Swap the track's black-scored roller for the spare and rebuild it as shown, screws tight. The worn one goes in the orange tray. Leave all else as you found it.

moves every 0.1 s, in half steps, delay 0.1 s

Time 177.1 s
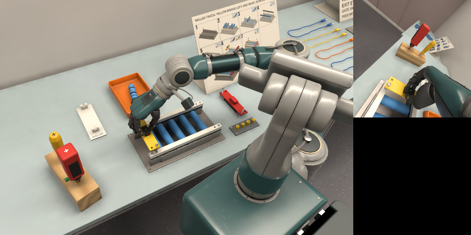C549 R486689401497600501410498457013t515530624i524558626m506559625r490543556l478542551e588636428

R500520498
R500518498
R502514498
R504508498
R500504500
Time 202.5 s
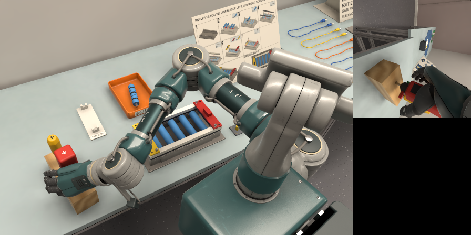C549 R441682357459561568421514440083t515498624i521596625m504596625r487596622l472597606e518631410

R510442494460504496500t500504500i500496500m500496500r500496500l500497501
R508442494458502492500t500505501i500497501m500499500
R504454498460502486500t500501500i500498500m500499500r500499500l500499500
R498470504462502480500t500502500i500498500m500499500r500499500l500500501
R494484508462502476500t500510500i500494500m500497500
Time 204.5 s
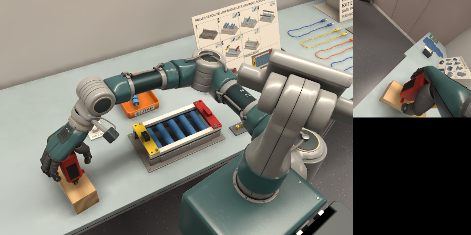C549 R442677358499600502421501439065t515507624i521588626m504587625r487587622l473588610e529641417

R502498498500498500500t501525497i500489499m500494499
R500500498t502531493i500483498m500489498r500496500l500497500
Rt502526492i500482497m500487498r500495500l500495500
Rt502523493i499483498m500488499r500491500l500491500
Ri499483497r500491500l500492500
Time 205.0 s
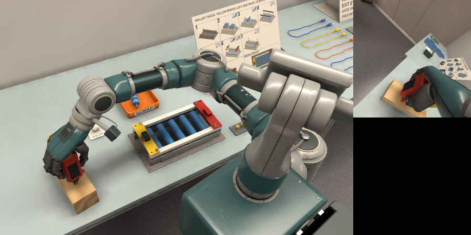C549 R442677358499600502422501438037t516526623i521577625m504578624r487578622l473580610e529641417

Rt502525492m500489499l500494500
Rt502526491m501491498r500496499
Rr501496499
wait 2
R500478498
R500452498e498470500
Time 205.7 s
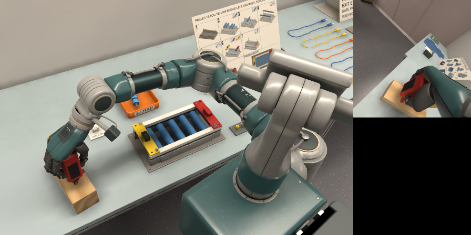C549 R442676358500600502422501438037t516525624i521576625m504577625r488575622l473574610e529640417

R500426496
R504416496
R514416504
R528424514500502500500
R558452532500506498500
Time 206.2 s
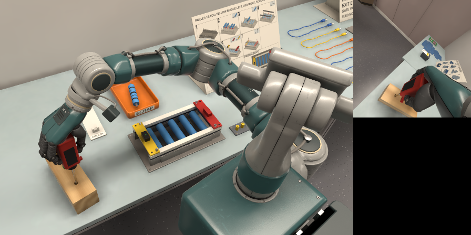C549 R445657359499600502421501438037t517525624i521576625m504577625r488575622l473574610e530630417

R584478544500506498500e580490538
R598496552500508498500
R600498552500508498500
R600498552500508498500
R598498552500508498500
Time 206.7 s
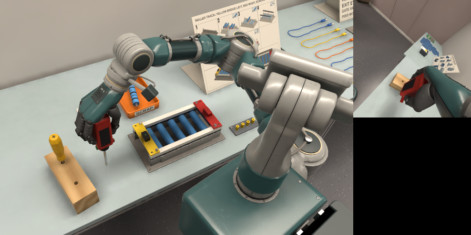C549 R468655372501600502417502444037t517525624i521576625m504577625r488575622l473574610e553631427

R598498550500508498500t500526491i500484497m500491498e612510516
R596500550500506496500e616508510
R594500550500506496500
R586500546500506496500
R564508532500506498500
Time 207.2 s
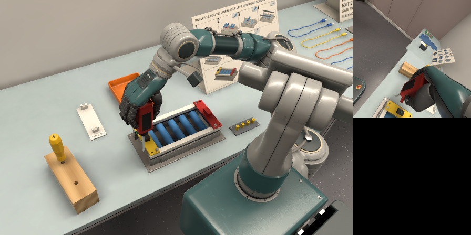C549 R492655385502600501414503449037t516525624i521576625m504577625r488575622l473574610e581633428

R538516518
R514514506
hold
hold
hold
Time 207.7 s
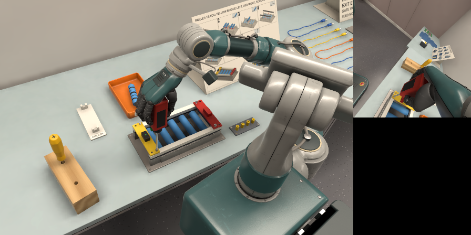C549 R497658388503600501413503450037t516525624i521576625m504577625r488575622l473574610e588635428

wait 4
R498496496
hold
hold
R500498496
hold
R500502498
R500506500
R500514500500502500500
R500520498
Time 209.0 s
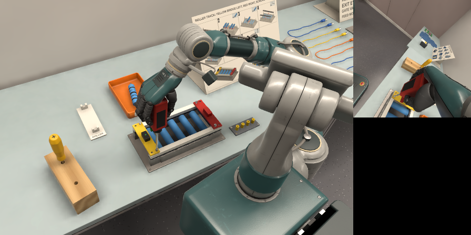C549 R497659388503600501413503450037t516525624i521576625m504577625r488575622l473574610e588636427

R500522498t499526491m500490498
R502520496
R500518498502502498500
R500516498t502526491r500495499
R500514498
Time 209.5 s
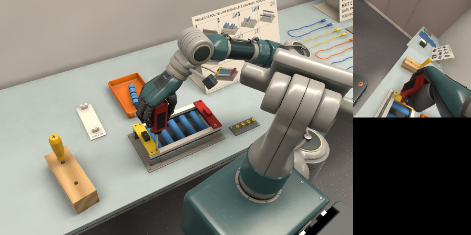C549 R497660388502600502412502452036t515525623i521576625m504577625r488576622l473574610e589637427

hold
hold
R502514496500502498500
hold
R500512496
